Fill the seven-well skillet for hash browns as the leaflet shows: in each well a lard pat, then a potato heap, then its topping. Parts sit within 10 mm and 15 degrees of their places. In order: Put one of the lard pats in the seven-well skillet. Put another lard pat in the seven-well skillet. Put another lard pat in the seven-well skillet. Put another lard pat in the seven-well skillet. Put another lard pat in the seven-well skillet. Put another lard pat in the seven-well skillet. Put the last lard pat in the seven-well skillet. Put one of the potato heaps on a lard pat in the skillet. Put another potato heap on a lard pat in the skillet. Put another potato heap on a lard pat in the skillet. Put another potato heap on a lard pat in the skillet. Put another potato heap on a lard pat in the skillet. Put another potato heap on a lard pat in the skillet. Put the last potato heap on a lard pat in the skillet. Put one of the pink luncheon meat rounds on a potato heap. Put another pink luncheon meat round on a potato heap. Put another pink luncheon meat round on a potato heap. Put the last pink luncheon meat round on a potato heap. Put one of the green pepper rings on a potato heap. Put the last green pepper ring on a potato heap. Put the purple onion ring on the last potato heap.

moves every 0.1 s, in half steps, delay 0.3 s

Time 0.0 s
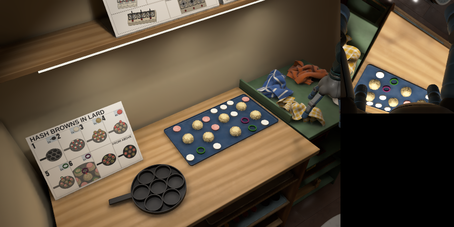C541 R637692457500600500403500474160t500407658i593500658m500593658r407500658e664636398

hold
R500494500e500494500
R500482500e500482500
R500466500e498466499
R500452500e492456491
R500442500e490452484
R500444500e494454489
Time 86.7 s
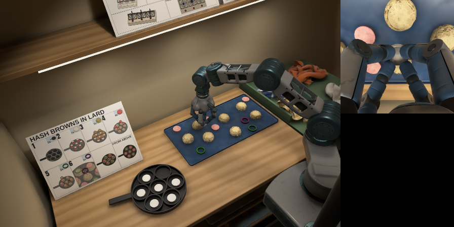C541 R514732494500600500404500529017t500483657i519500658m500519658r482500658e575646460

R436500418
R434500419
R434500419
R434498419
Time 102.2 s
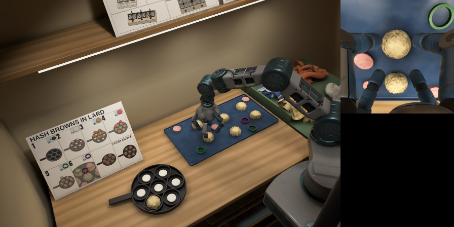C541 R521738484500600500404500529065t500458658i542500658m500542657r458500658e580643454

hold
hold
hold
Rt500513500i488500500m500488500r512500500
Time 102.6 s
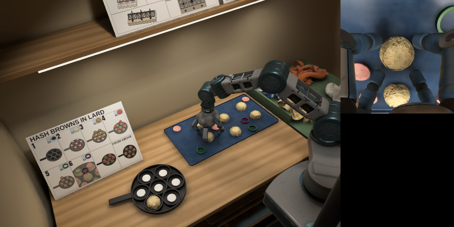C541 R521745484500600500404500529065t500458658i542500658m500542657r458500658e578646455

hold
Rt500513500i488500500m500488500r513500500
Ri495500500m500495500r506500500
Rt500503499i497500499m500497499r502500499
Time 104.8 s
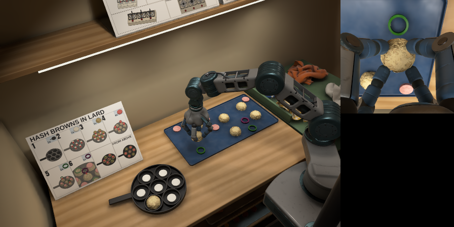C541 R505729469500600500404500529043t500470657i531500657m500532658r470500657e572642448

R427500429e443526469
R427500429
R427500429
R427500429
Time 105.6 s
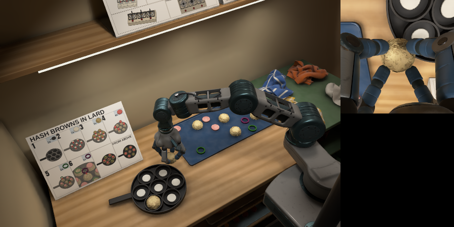C541 R473729438500600500404500529043t500470657i531500657m500532658r470500657e546650435

R427502429e433540448
R428504431
R437510440
R448516449
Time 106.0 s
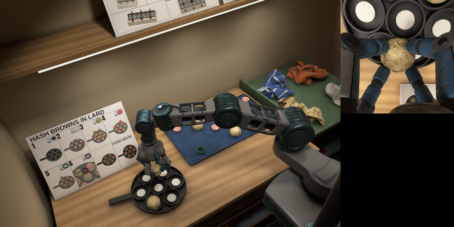C541 R457728423501600500404501529043t500470657i531500657m500532658r470500657e531656425

R465518466
R480518480
R493510493
Rt500509497i486501494m501484494r512501495
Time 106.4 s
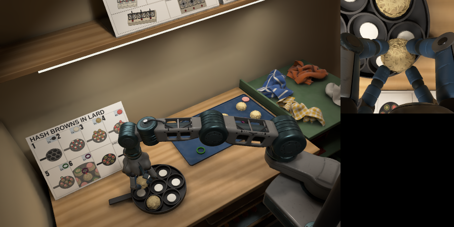C541 R445731411501600500404501529043t500470657i531500657m500532658r470500657e518665413

R500498500i486501494m501484494r512501495
Ri486501494m501484493r512501495
R499502498i486501495m501484494r512501496
R498514497i486501495m501484494r512501496
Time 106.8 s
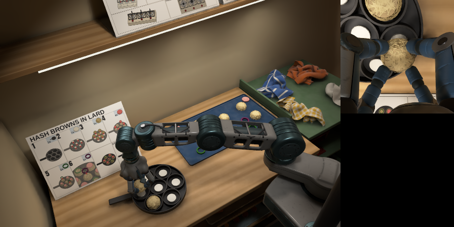C541 R443733409500600500404500529043t500470657i531500657m500532658r470500657e515667411

R495528496i486501495m501485494r512501496
R496538498i486501495m501485494r512501495
R500536500i486501495m501485494r512501495
R501526502i486501495m501485494r512501495
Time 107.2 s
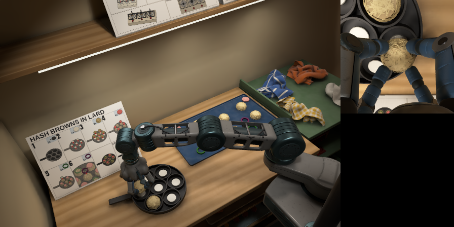C541 R443735409500600500404500529043t500470657i531500657m500532657r470500657e515668410

R500516500t500507498i489501496m501488496r509501497
Rt500502499i496500499m500496499r503500499
R500500500t500499500i501500500m500501500r499500500
Rt500497500i503500500m500503500r497500500
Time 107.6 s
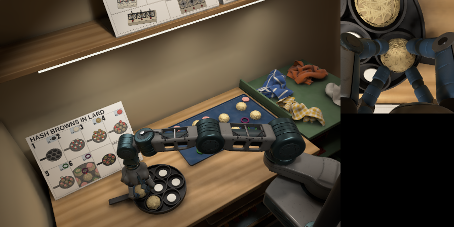C541 R442742409500600500404500529043t500470658i531500657m500532657r470500657e514671410

Rt500495500i505500500m500505500r495500500
Rt500493500i506500500m500506500r494500500
Rt500496500i503500500m500502500
hold
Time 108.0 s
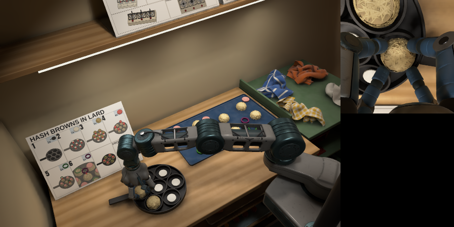C541 R442742408500600500404500529048t500468658i533500658m500535658r468500657e514671410

hold
hold
R500488500
R501474502t500496500i505500500m500504500r496500500e501496502
R505454506
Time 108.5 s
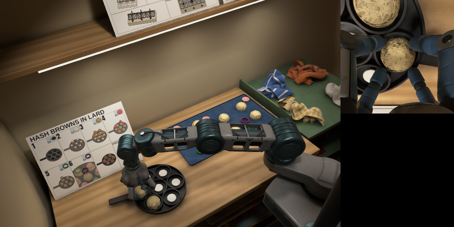C541 R442742408500600500404500529056t500462658i537500658m500538658r462500658e514671410

R511440515t500496500i504500500
R527436537r498500500
R543442563
R555458583
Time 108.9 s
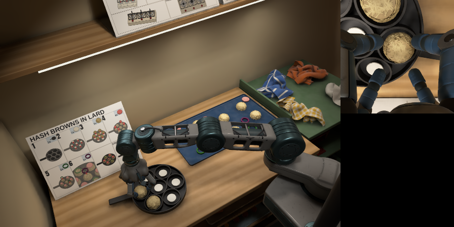C541 R443735410500600500404500529063t500459658i541500658m500541658r459500658e515669411

R559476588e555468566
R560488590e557476565
R560494590e556478561
R560498590e554482557
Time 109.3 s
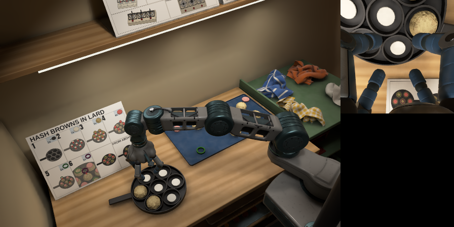C541 R452725423499600500404499529065t500458658i542500658m500542658r458500658e523660420

R560500590
R560500593
R560500593
R558500591
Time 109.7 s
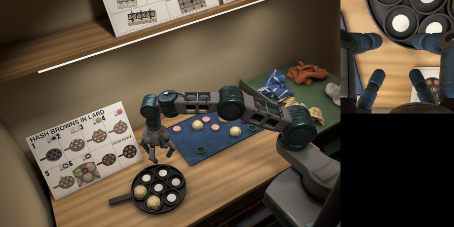C541 R465724443499600500404499529065t500458658i542500658m500542658r458500658e536655433

R558500591
R558498591e543500546
R560500593
R558500594
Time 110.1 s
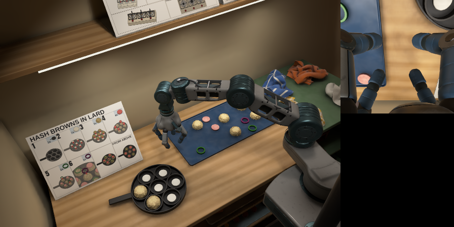C541 R478724462500600500404500529065t500458658i542500658m500542658r458500658e546651443

R557500592
R557500592
R557502589
R549506578
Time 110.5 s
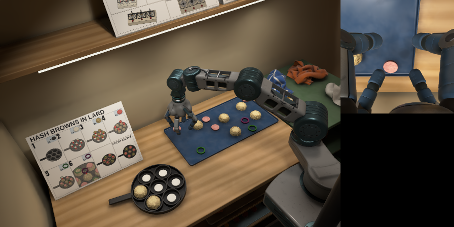C541 R490724483500600500404500529065t500458658i542500658m500542658r458500658e556650453

R538512564
R526514543
R516512525
R507506513
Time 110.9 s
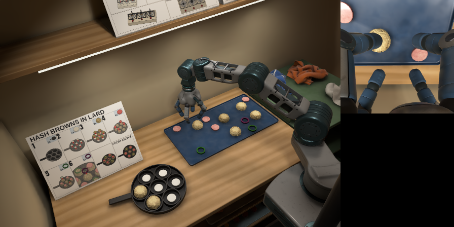C541 R502725500500600500404500529065t500458658i542500658m500542658r458500658e562651462

hold
R500502500
hold
R503502500
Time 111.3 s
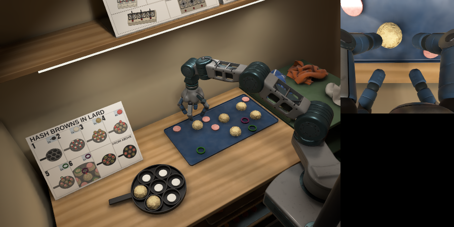C541 R505727505500600500404500529065t500458658i542500658m500542658r458500658e564652465

R511516502e510508503
R522536504e518510504
R522554504e516518506
R515564504
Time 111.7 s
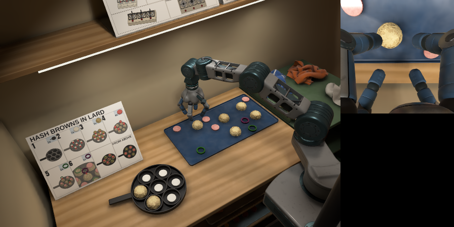C541 R505727506500600500404500529065t500458658i542500658m500542658r458500658e564652465

R507560503
R503548500
R502530499
R500516500
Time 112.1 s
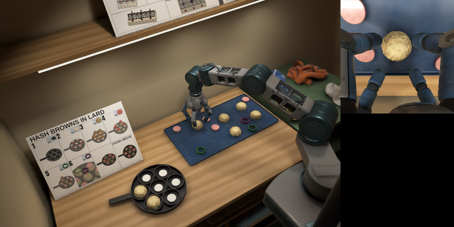C541 R509739506500600500404500529065t500458658i542500658m500542658r458500658e566656466

R500506500
hold
R500500500
Rt500507500i493500500m500493500r506500500
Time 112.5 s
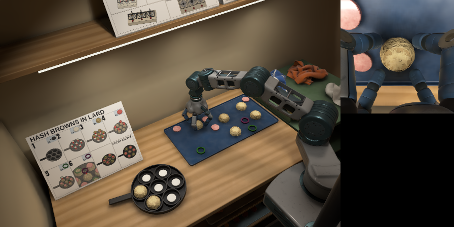C541 R509745506500600500404500529065t500458658i542500658m500542658r458500658e566659467

Rt500513500i487500500m500487500r513500500
Rt500513500i487500500m500487500
Rt500502499i497500499m500497499r503500499
Rt500504498i494500498m500493497r505500498
Rt500508496i489500495m500487494r510500495
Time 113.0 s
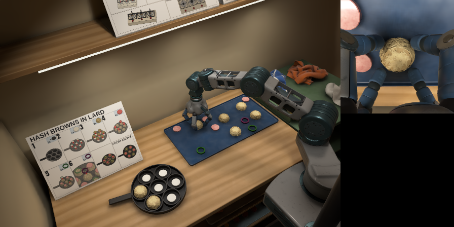C541 R509745506500600500404500529053t500464658i537500658m500536658r463500658e566659467

Rt500509496i486500494m500485494r513500495
Rt500508497i487500495
Rr511500496
Ri488500496
hold
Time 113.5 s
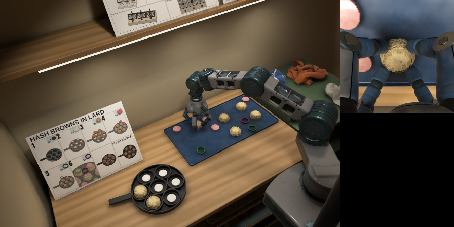C541 R509745506500600500404500529044t500469657i531500657m500532657r469500656e566659467

R500498500
R500490500
R500480500
R498462494
R495446484
R487440458
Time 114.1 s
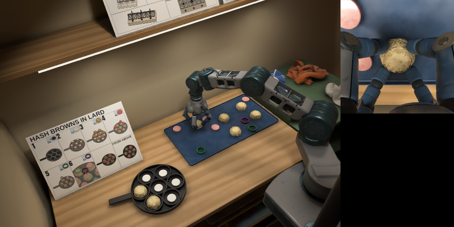C541 R509744506500600500404500529044t500469657i531500657m500532657r469500656e566659467

R480446431
R471462412
R468478405
R469490402e490486455
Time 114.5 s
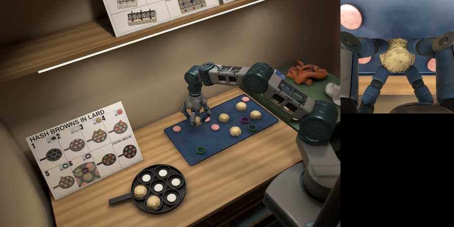C541 R507733500500600500404500529044t500469657i531500657m500532657r469500656e567653464

R469496402e487494458
R469498402e487496458
R469500402
R467500400
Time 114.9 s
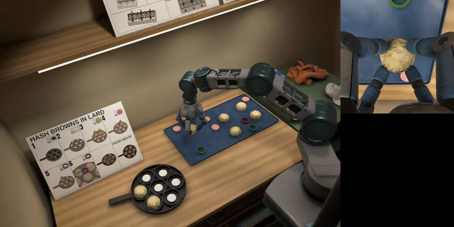C541 R500729480500600501404500529044t500469657i531500657m500532657r469500656e566647454

R467498400
R469500402
R469500402
R469500402
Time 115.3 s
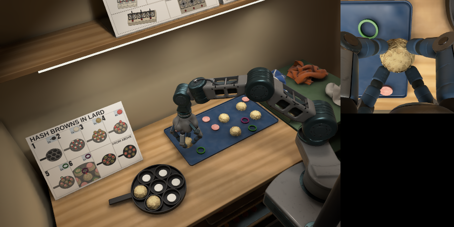C541 R493729458500600500404500529044t500469657i531500657m500532657r469500656e562646444

R470500401
R469500402
R469500402e470512455
R469500402e470518455
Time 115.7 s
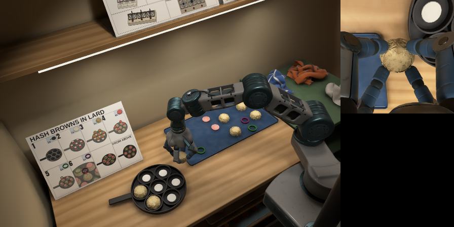C541 R487729437500600500404500529044t500469657i531500657m500532657r469500656e557645435

R470502403
R474508416
R478518432
R484520455
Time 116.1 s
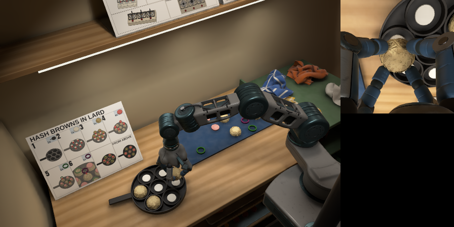C541 R480729416500600500404500529044t500469657i531500657m500532657r469500656e551647425

R491516474
R496510488
hold
hold
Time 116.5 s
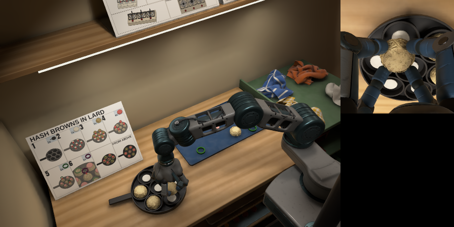C541 R476732403500600500404500529044t500469657i531500657m500532657r469500656e545650417

R501498502
hold
hold
R499516498
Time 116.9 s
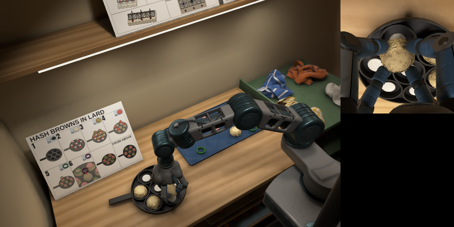C541 R475733402500600500404500529044t500469657i531500657m500532657r469500656e544651417

R499530496
R499538496
R500534497
R500526500
R500516500t500505498i491500496m499490496r508500497
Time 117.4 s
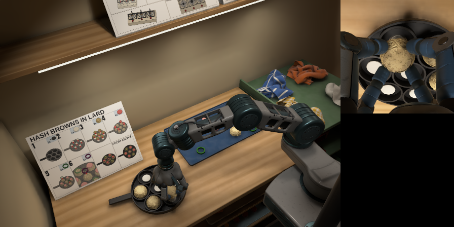C541 R475736401500600500404500529044t500469657i531500657m500532657r469500656e543652416

Rt500502500i497500499m500496499r503500499
Rt500499500i501500500m500501500r499500500
Rt500497500i503500500m500503500r497500500
Rt500497500i503500500m500503500r496500500
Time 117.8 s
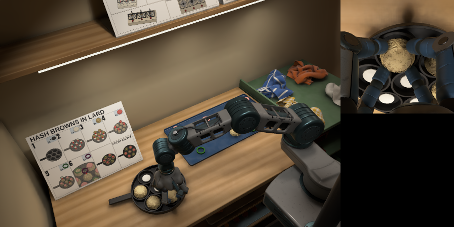C541 R475742401500600500404500529044t500469657i531500657m500532657r469500656e542655416

Ri503500500m500503500r497500500
Rt500498500i503500500m500503500r497500500
Rt500498500
Rr498500500
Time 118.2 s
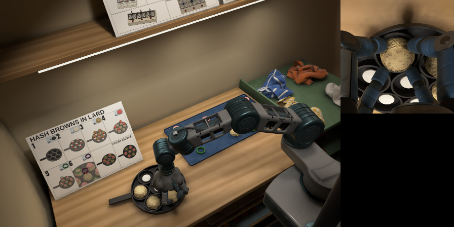C541 R475742401500600500404500529050t500466657i534500657m500535657r466500657e542655416

Rt500498500
Rr499500500
Rr499500500
Rr500500501
R500498500
R500488500
R501474502t500496500i505500500m500505500r495500500
R505456506
R512440513r496500500
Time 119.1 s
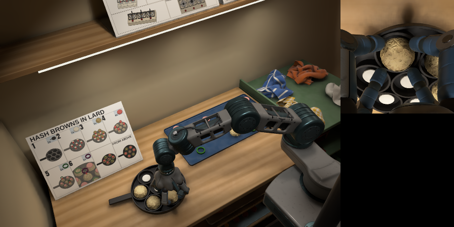C541 R475742401500600500404500529056t500462657i537500657m500537657r463500657e542655416

R532436534
R551442557e557464535
R565458574
R572474579
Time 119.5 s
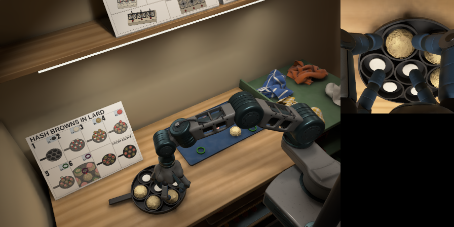C541 R477732403500600500404500529064t500459657i541500657m500542657r458500658e545650417

R573488581
R571496582
R571500582
R571500582
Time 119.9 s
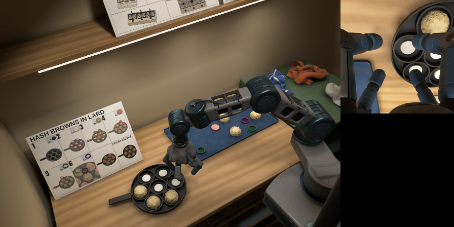C541 R491724419499600500404499529065t500458657i542500657m500542657r458500658e559642425

R571498582
R572498583e560486528
R572500583e560492526
R573500581
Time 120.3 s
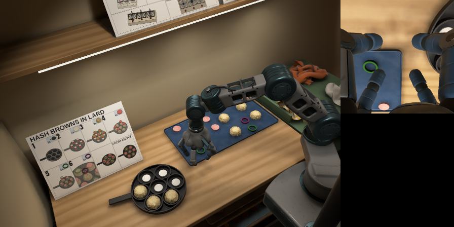C541 R506724436499600500404499529065t500458657i542500657m500542657r458500658e573635432

R571498582
R570500583
R571500584
R572500583
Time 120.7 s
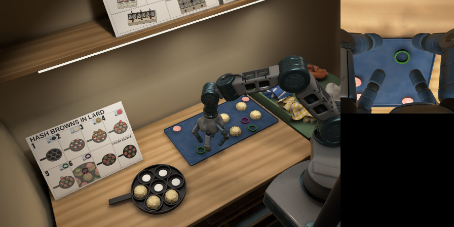C541 R522723454499600500404500529065t500458657i542500657m500542657r458500658e587632438

R570500583
R569502581
R560508570
R548512556
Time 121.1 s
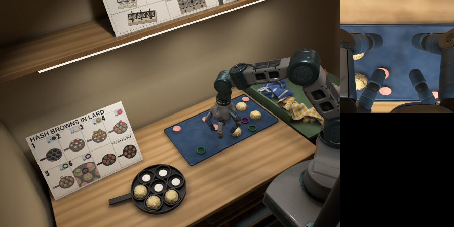C541 R537724472500600500404500529065t500458657i542500657m500542657r458500658e597630443

R533514538
R520514525e507510510
R510508510e505512504
Re502506499
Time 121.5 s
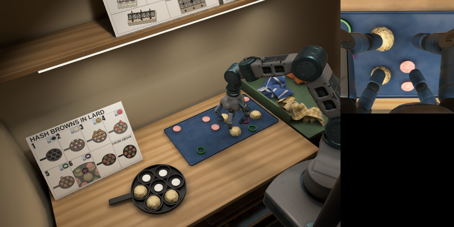C541 R549725486500600500404500529065t500458657i542500657m500542657r458500658e603630448

hold
R498500501
hold
hold
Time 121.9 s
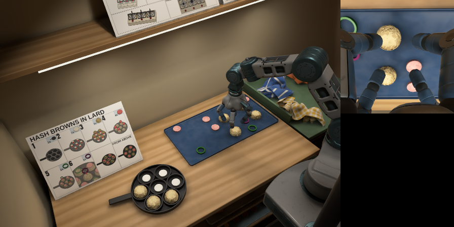C541 R551727488500600500404500529065t500458657i542500657m500542657r458500658e604632449

R512516506
R521536512
R524556512
R516566508
R508560504
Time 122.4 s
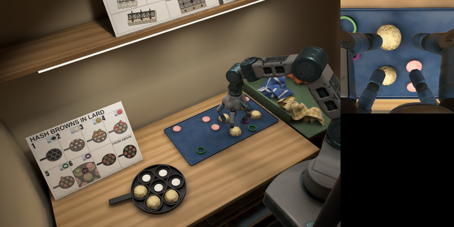C541 R552728489500600500404500529065t500458657i542500657m500542657r458500658e604632450

R503546500
R500530500
R500516500
R500506500
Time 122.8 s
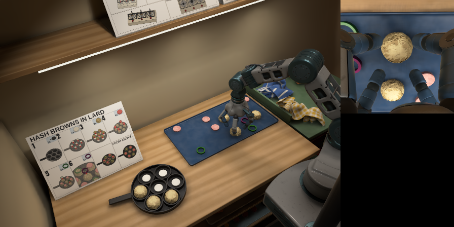C541 R556741491500600500404500529065t500458657i542500657m500542657r458500658e603636453

hold
hold
Rt500511500i489500500m500489500r512500500
hold
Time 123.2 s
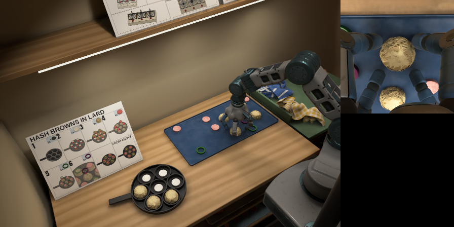C541 R556745491500600500404500529065t500458657i542500657m500542657r458500658e601638454

Rt500511500i489500500m500488500r513500500
Rt500501500i498500499m500497499r503500499
Rt500503499i494500498m500495498r506500497
Rt500506497i488500495m500490495r511500494
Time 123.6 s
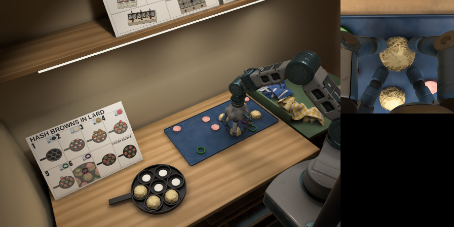C541 R556745491500600500404500529047t500468657i533500657m500533657r468500658e602638454

Rt500507497i487500495m500489495r513500495
hold
Rm500490497r511500496
hold
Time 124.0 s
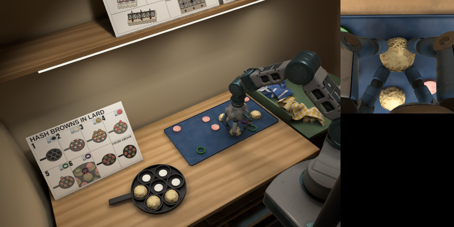C541 R556745491500600500404500529043t500469657i532500657m500531656r470500657e602638454

hold
R500492500
R499480498
R495460496
R486446491
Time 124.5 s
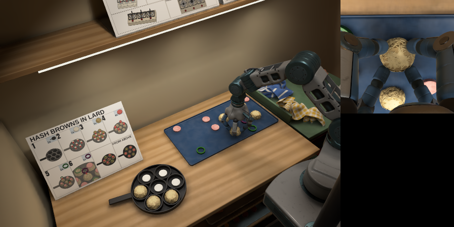C541 R556745491500600500404500529042t500469656i532500657m500531657r470500657e602638454

R459442478500502500500
R434446464500504500500
R416462452499506498500e461502486
R411478448499506498500e451512486
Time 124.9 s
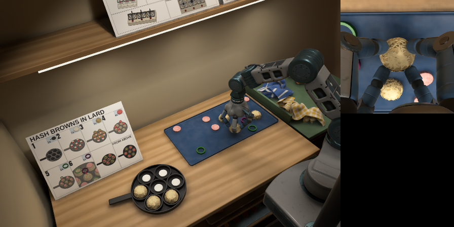C541 R554737490500600500404500529042t500469656i532500657m500531657r470500657e603634452

R409492445500506500500
R407498446500506500500
R407500446500506500500
R407500446501506502500
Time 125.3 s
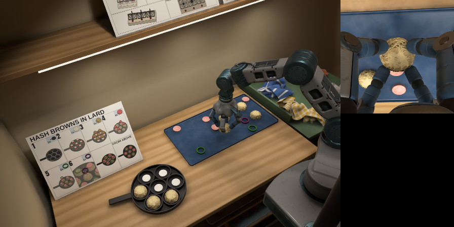C541 R538729480500600500406500533042t500469656i532500657m500531657r470500657e595634449

R409500445500506503500
R409500445498508501500
R407498446500508500500e428528483
R407500446501506502500e429532480
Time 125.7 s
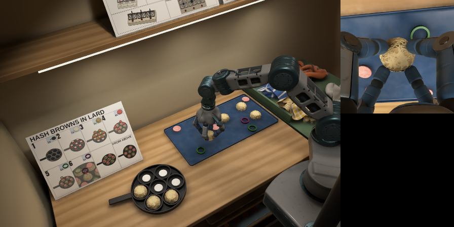C541 R518729469501600500407500537042t500469656i532500657m500531657r470500657e581637446

R409500445501506502500e428534478
R407500446501506502500
R407500446500506500500
R407500446500506500500i488499496m501490496r510499496
